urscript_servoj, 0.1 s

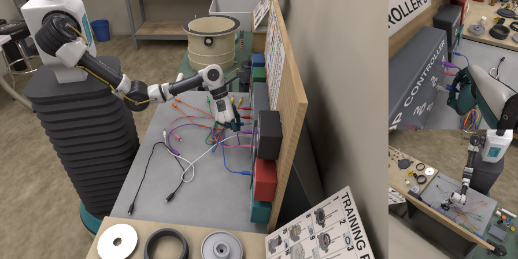R joints 36 1 71 -29 -89 116, 606 -335 914, 53 7 -85, -29 -92 -26, 2, tips 18 34 106, 19 56 109, 6 45 63, -10 43 55, -22 42 51. Torso joints 379. Base. Camera 341 -1115 1583, 9 76 -64, 99 -16 -5
servoj([0.6327, 0.0214, 1.2325, -0.5026, -1.5591, 2.0291])
rq_move(250)
set_thumb([0.018, 0.034, 0.106])
set_index([0.019, 0.056, 0.109])
set_middle([0.006, 0.045, 0.063])
set_ring([-0.010, 0.043, 0.055])
set_little([-0.022, 0.042, 0.051])
set_torso([0.379])
set_base([0.000, 0.000, 0.0000])

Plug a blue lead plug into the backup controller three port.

servoj([0.6335, 0.0214, 1.2330, -0.5018, -1.5610, 2.0286])
rq_move(255)
set_thumb([0.019, 0.044, 0.099])
set_index([0.022, 0.041, 0.099])
set_base([0.000, 0.000, -0.0002])
